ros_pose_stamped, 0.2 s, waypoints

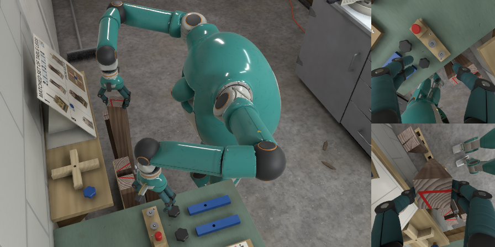R 412 -98 967, 0 -1 -100, -94 34 0, 53, tips 0 -35 145, 12 35 147, -12 36 147. L 348 411 1005, 0 0 -100, 76 -65 0, 75, tips 0 47 145, 12 -45 147, -12 -45 147. Base. Camera 389 1019 1966, -16 -67 -72, -97 24 -1
right_pose: {position: {x: 0.4120, y: -0.0981, z: 0.9669}, orientation: {x: 0.572, y: -0.820, z: 0.004, w: 0.002}}
right_gripper: {position: 0.0534}
right_thumb: {thumb_x: 0.0000, thumb_y: -0.0350, thumb_z: 0.1450}
right_index: {index_x: 0.0115, index_y: 0.0355, index_z: 0.1467}
right_middle: {middle_x: -0.0115, middle_y: 0.0355, middle_z: 0.1467}
left_pose: {position: {x: 0.3477, y: 0.4114, z: 1.0054}, orientation: {x: 0.909, y: 0.416, z: 0.001, w: 0.002}}
left_gripper: {position: 0.0748}
left_thumb: {thumb_x: 0.0000, thumb_y: 0.0468, thumb_z: 0.1455}
left_index: {index_x: 0.0115, index_y: -0.0452, index_z: 0.1469}
left_middle: {middle_x: -0.0115, middle_y: -0.0451, middle_z: 0.1468}
base: {forward: 0.0000, left: 0.0000, turn_left: 0.000}

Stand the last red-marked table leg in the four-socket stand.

right_pose: {position: {x: 0.3952, y: -0.0663, z: 0.9723}, orientation: {x: 0.486, y: -0.874, z: 0.004, w: 0.003}}
right_gripper: {position: 0.0386}
right_thumb: {thumb_x: 0.0000, thumb_y: -0.0013, thumb_z: 0.1331}
right_index: {index_x: 0.0115, index_y: 0.0078, index_z: 0.1394}
right_middle: {middle_x: -0.0115, middle_y: 0.0078, middle_z: 0.1394}
left_pose: {position: {x: 0.3470, y: 0.4120, z: 1.0053}, orientation: {x: 0.909, y: 0.416, z: 0.001, w: 0.003}}
left_gripper: {position: 0.0752}
left_thumb: {thumb_x: 0.0000, thumb_y: 0.0470, thumb_z: 0.1455}
left_index: {index_x: 0.0115, index_y: -0.0460, index_z: 0.1469}
left_middle: {middle_x: -0.0115, middle_y: -0.0454, middle_z: 0.1468}
base: {forward: -0.0001, left: -0.0001, turn_left: 0.000}
